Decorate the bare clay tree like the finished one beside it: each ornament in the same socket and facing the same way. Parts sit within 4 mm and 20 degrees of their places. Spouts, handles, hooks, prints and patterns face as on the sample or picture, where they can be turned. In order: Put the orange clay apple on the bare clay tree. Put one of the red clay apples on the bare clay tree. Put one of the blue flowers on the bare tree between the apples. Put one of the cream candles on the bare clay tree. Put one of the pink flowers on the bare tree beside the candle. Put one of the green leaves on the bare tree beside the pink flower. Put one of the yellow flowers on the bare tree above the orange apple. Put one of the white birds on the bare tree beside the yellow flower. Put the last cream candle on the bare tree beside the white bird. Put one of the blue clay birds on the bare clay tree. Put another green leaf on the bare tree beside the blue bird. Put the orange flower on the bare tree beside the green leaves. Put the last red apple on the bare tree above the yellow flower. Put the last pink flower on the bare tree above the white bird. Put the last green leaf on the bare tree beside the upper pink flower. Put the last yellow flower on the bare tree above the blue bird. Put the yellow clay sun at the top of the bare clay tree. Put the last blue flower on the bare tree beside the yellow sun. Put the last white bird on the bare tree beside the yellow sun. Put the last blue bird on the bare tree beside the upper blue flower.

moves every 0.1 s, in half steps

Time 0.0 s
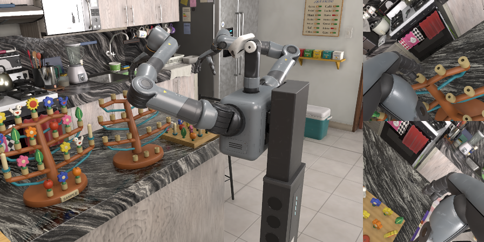C521 R526609714500600499416500555096t517487622i529606624m506607625r482607621e631582676 L453595627501600500583499445096t517513622i529394623m506393625r482393621e462585530

hold
R500496500 L500496500
R500490500e500490500 L500490500e500490500
R500480500e502478499 L500480500e500478500
R500470500e502466499 L502470499e499468498
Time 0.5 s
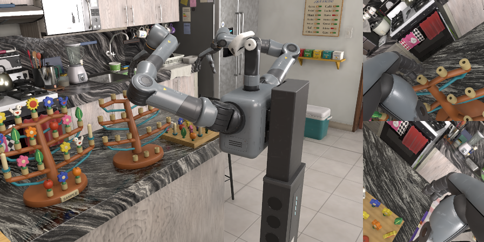C521 R526606714500600499416501555096t517487622i529606624m506607625r482607621e631580676 L453592627501600500583499445096t517513622i529394623m506393625r482393621e462583530

R502460499e500460500 L502462499e500462500
R502452499e498458501 L500452500e501456502
R500446500e497462504 L500446500e502454504
R500452500e497462504 L500450500e501456502
R500460500e498460501 L500458500e500460500
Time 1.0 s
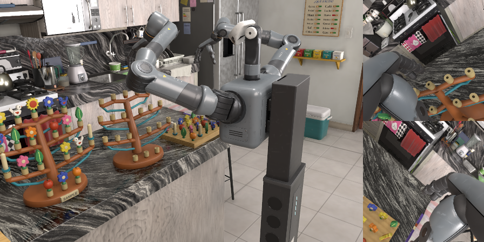C521 R526593714500600499416500555096t517487622i529606623m506607625r482607621e631570676 L453579627501600500583499445096t517513622i529394623m506393625r482393621e462572531

R499460498e500460500 L500460500e500460500
R499462498e500460500 L499462498e499462498
R500460500e500460500 L499460498e500460500
R500460500e500460500 L500462500e500460500
R500462500e502460499 L502462499e500460500
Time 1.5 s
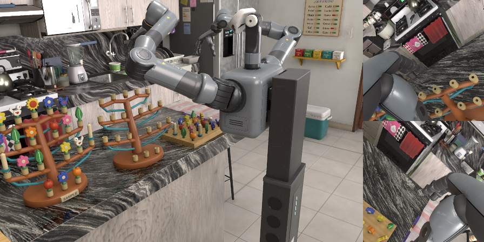C521 R526582714500600499416500555096t517487622i529606623m506607625r482607621e631559676 L453568627501600500583499445096t517513622i529394623m506393625r482393621e462561531

R500460500e500460500 L502460499e500460500
R500460500e500460500 L500460500e500460500
R502460499e500460500 L500460500e500460500
R500460500e502458499 L500460500e500460500
R500460500e500458500 L500460500e500460500
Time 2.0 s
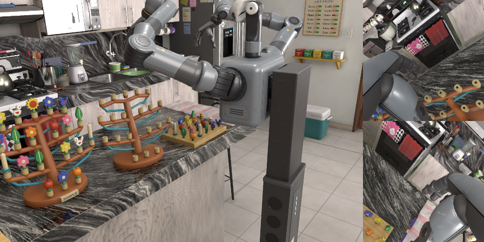C521 R526572714500600499416500555096t517487622i529606623m506607625r482607621e631548676 L453559627501600500583499445096t517513622i529394623m506393625r482393621e462550531

R500460500e500460500 L500460500e500460500
R499460498e500460500 L500460500e500460500
R499458498e500460500 L500458500e500460500
R502462499e502460499 L500462500e500460500
R502462499e502458499 L502460499e499460498
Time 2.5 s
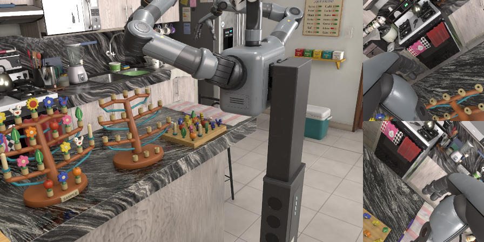C521 R526561714500600499416501555096t517487622i529606623m506607625r482607621e631537676 L453548627501600500583499445096t517513622i529394623m506393625r482393621e462539531

R500458500e500456500 L502458499e499458498
R500458500e499454498 L500458500e499458498
R500466500e502454495 L499468498e498460496
R500476500e503464496 L499478498e500470496
R500486500e501482497 L500486500
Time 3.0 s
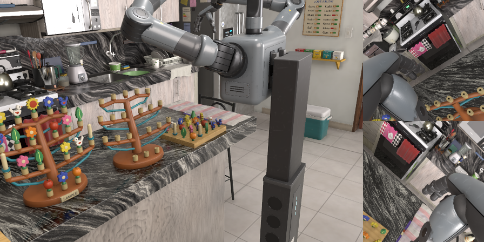C521 R526552714500600499416500555096t517487622i529606623m506607625r482607621e631525676 L453538627501600500583499445096t517513622i529394623m506393625r482393621e462528530

hold
hold
hold
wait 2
Rm500499500
Rm500488501r501494501
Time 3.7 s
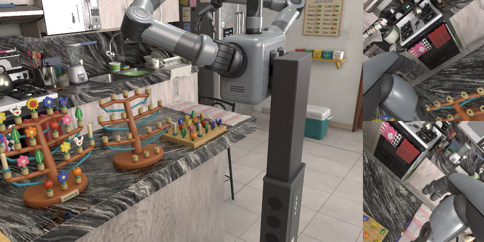C521 R526551714500600499416500555096t517487622i529606623m506607625r482607621e631525675 L453538627501600500583499445096t517513622i529394623m506393625r482393621e462528530

Rm500457489r503467498
Ri500499500m500442465r505439475 L500500500
Rm500457456r504446454
Rm500481467r502471452
Rr500493474
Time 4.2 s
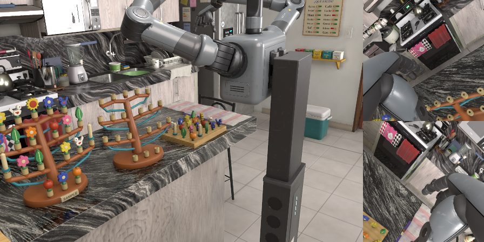C521 R526551714500600499416501555071t517487622i529605624m506546583r487541579e631525675 L453538627501600500583499445096t517513622i529394623m506393625r482393621e462528530

Rm500498493r500498492
Rm500499495r500500495
B497500500
B486500500
B470500500
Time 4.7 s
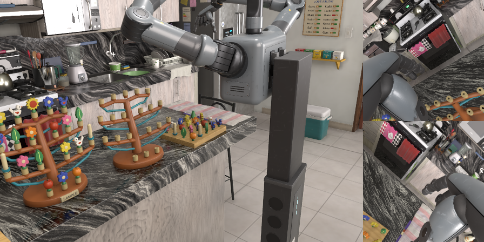C521 R526552714500600499416501555070t517487622i529605624m506544575r487540567e633525674 L453538627501600500583499445096t517513622i529394623m506393625r482393621e464528529

B456500500
B448500500
B446500500
B449500500
B459500500
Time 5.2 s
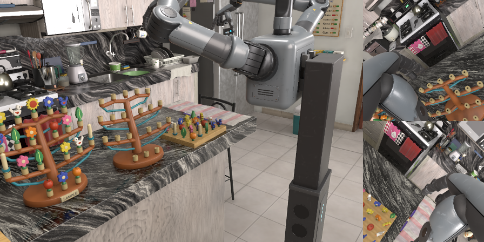C521 R549551699500600500416500555070t517487622i529605624m506544575r487540567e655525660 L476537612500600500583500445096t517513622i529394623m506393625r482393621e486528514

B474500500
hold
B499500505
B502500515
B501500527
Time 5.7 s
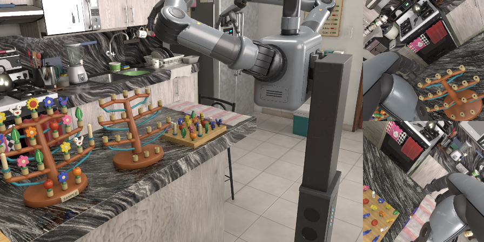C521 R552552695500600499416501554070t517487622i529605624m506544575r487540567e659525657 L480538607501600499584499446096t517513622i529394623m506393625r482393621e492528509

R506494490 L508494489 B500500537
B499500546
R500496491 L502498490 B499500553
B500500561
B500500566
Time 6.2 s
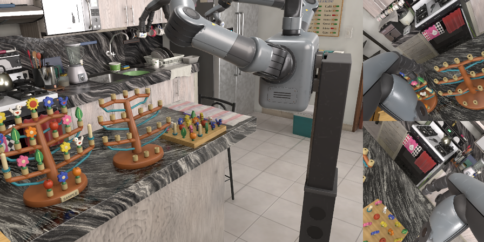C521 R529551681500600499407500538070t517487622i529605624m506544575r487540567e639525665 L474538582500600500592500462096t517513622i529394623m506393625r482393621e501528489

L495502503 B500500572
B500500576
B500500580
B500500582
B500500583
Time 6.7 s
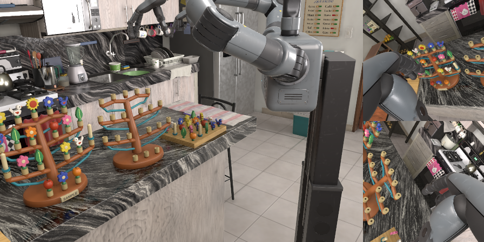C521 R495551655500600499401501510070t517487622i529605624m506544575r487540567e606525670 L470538544501600500599499489096t517513622i529394623m506393625r482393621e523528462

R499500498 B500500582
L498500501 B500500579
B500500575
B500500571
R503498501 B500500565
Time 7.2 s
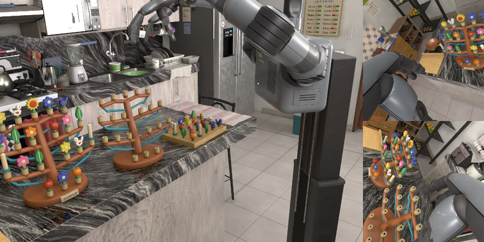C521 R470551618501600500402501481070t517487622i529605624m506544575r487540567e571525665 L478538505501600500598499518096t517513622i529394623m506393625r482393621e552528442

R503498501 B500500558
L501500502 B500500549
R500500504 B500500541
L498500505 B500500531
R500500504 B500500522
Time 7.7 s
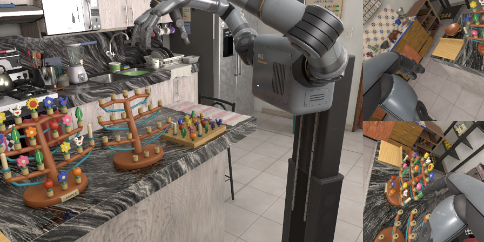C521 R460551593501600500407501464070t517487622i529605624m506544575r487540567e552525657 L488538483501600501594499535096t517513622i529394623m506393625r482393621e572528434

R502500504 L500498504 B500500512
R503500505
R502500504
L499500503
hold
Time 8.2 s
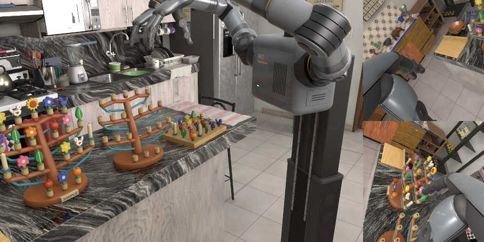C521 R460551591501600500407500462070t517487622i529605624m506544575r487540567e550525656 L490538481501600500593499537096t517513622i529394623m506393625r482393621e575528434

hold
hold
L502500499
hold
hold
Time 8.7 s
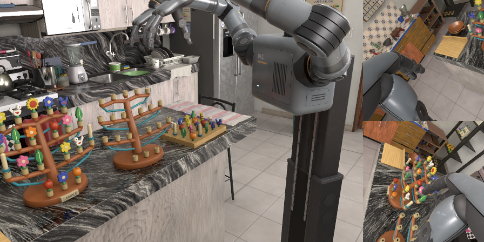C521 R460551591501600500407500462070t517487622i529605624m506544575r487540567e550525656 L490538481501600500593499537096t517513622i529394623m506393625r482393621e574528434

hold
Rt500505501i499490501 L511498474505504502500
Rt500510502i498485502 L524496445512510505500
Rt500511501i499485501 L537496418515514508500
Rt500512500i499487500 L545494403518516509500
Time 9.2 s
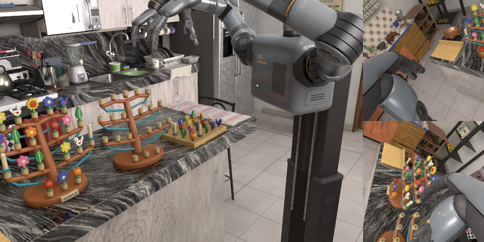C521 R459552591501600499407501462054t517496624i528591625m506544575r487540567e550525656 L493537472498600507595500531096t517513622i529394623m506393625r482393621e585532428

Rt500512500i499489500 L545492399521516510500
Rt500513500i499490500 L542494402521516510500e604512483
Rt500512500i500495500 L540494408520516508500e598504495
Rt500504500i500496500 L539494410518516509500
Rt500502500 L534494422515514508500
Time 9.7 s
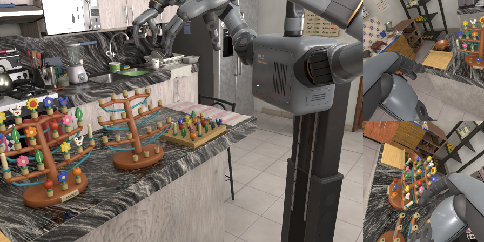C521 R459551591501600500407500462031t517513624i526577625m506544575r487540567e550525656 L506535444490595529599505516096t517513622i529394623m506393625r482393621e612535424

Rt500502500 L525496435512512505500
Rt500503500 L514498461508506503500
Rt500502500i500497500 L504500487
Rt500502500i500501500
Ri500501500
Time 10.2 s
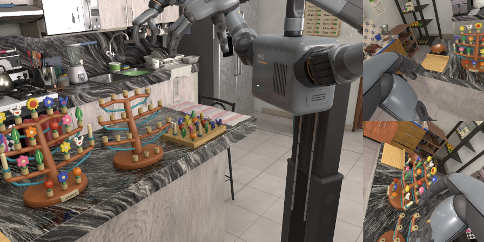C521 R459551590501600500407501462027t517516624i526576625m506544575r487540567e550525656 L509535437489594534599507512096t517513622i529394623m506393625r482393621e617535425

hold
hold
R489504497t499496500i500504500
R474510493500502500500
R456520493498508501500t500497500
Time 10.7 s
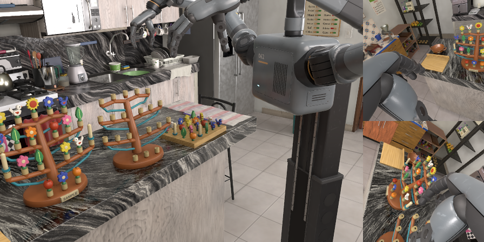C521 R456553590501600500407500463032t517513624i527580625m506544575r487540567e547527656 L509535437490594534599507512096t517513622i529394623m506393625r482393621e617535425

R442532496499514503500
R432550503499520503500
R430566513497526504500
R441578526498528505500
R456582536499530507500
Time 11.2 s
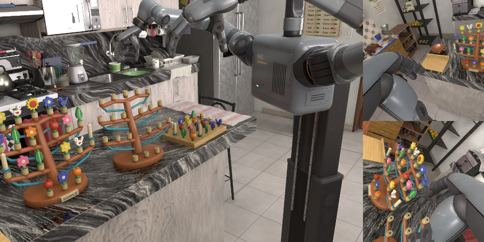C521 R439569593498600498401498484032t517513624i527580625m506544575r487540567e534538656 L508535437490594533599507512096t517513622i529394623m506393625r482393621e617535425

R472584546499534507500
R483582554497536508500
R490578555497536508500
R496574554499536507500
R508570550500536504500
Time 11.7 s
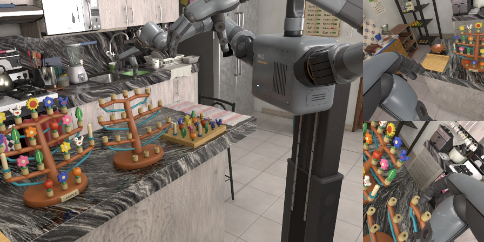C521 R435588606492600498401492514032t517513624i527580625m506544575r487540567e538535656 L509535437490594534599507512096t517513622i529394623m506393625r482393621e617535425

R522566547500536504500
R546562542501536506500
R570560536501536506500
R583556531499534507500
R584554529501534506500
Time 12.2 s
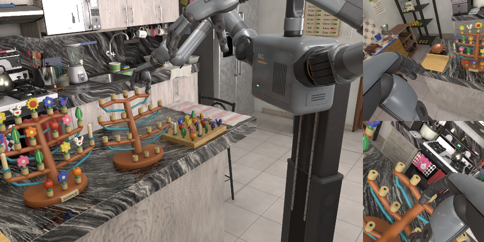C521 R449605617486599502412487545032t517513624i527580625m506544575r487540567e546524654 L508535437490594534599507512096t517513622i529394623m506393625r482393621e617535425

R573556532501536506500
R555558537500536504500
R543560541502536504500
R542560543502536504500
R544560543503536505500
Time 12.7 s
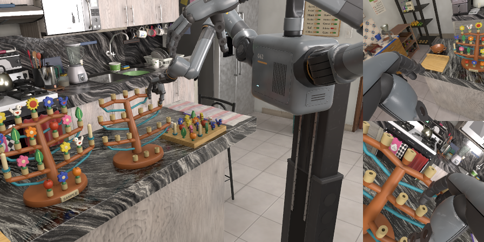C521 R464621627483598509432482571033t517513624i527580625m506544575r487540567e545525654 L508535437490594534599507512096t517513622i529394623m506393625r482393621e617535425

R548560541505536504500
R550560542505536504500
R551560543505538504500
R554562544504538503500
R557564545505536502500
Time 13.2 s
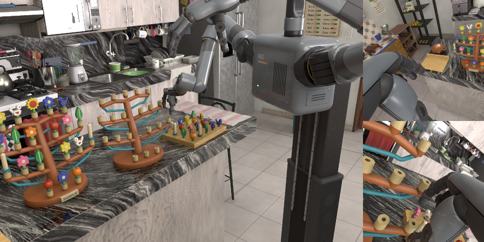C521 R480639640484597519464476590033t517513624i527580625m506544575r487540567e540536657 L509535437490594534599507512096t517513622i529394623m506393625r482393621e617535425

R562564547505536502500
R563560544504534503500
R547540530504522503500
R525520514503512501500
R515512508502506499500
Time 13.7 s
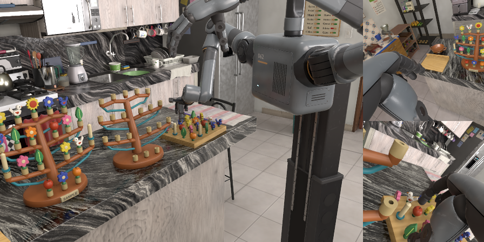C521 R492650649487596525485473595033t517513624i527580625m506544575r487540567e538545660 L509535438490594533599507512096t517513622i529394623m506393625r482393621e617535425

R513512507502506499500
R513510507500506500500
R513510509500506500500
R513510509500506500500
R513512507
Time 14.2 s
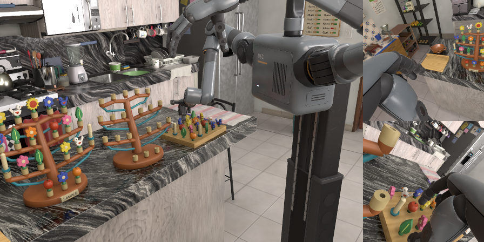C521 R495653651489596526490472596033t517513624i527580625m506544575r487540567e538546660 L508535437490594534599507512096t517513622i529394623m506393625r482393621e617535425

R513514503502504499500e506522508
R513514503502506499500e516530514
R528518515503510501500e530536519
R548528523501514502500e549548525
R556536525501514502500e555558524
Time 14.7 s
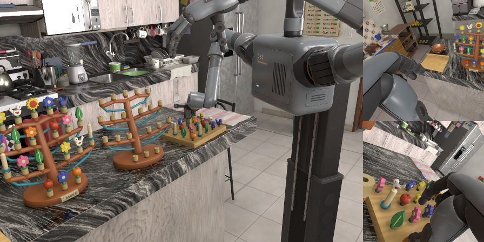C521 R503659655491595529499471596033t517513624i527580625m506544575r487540567e545555664 L508535437490594534599506512096t517513622i529394623m506393625r482393621e617536425

R544536520503508501500e550558519
R525528510e537544510
R510514502500500500500
hold
hold
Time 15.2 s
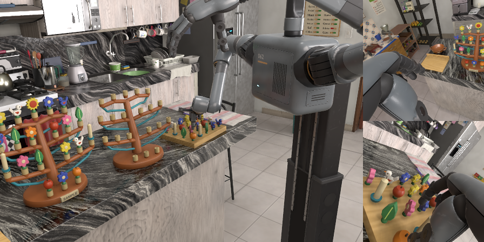C521 R508663657491595530501470596033t517513624i527580625m506544575r487540567e552564667 L508535437490594534599507512096t517513622i529394623m506393625r482393621e617535425

R500500500
R501502502
R503506501e510516502
R502510499500502500500e517528503
R504518498e519536502
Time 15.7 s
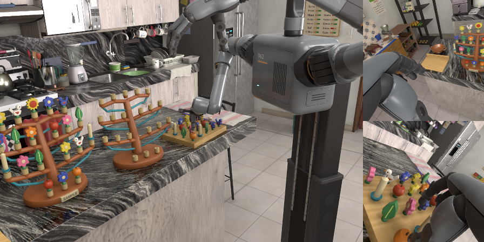C521 R508665657492595530502470595033t517513624i527580625m506544575r487540567e554566668 L509535437490594534599507512096t517513622i529394623m506393625r482393621e617535425

R503530496e516540501
R501538497e517548498
R500544500e524558494
R500546500e529562492
R502542499e526556489
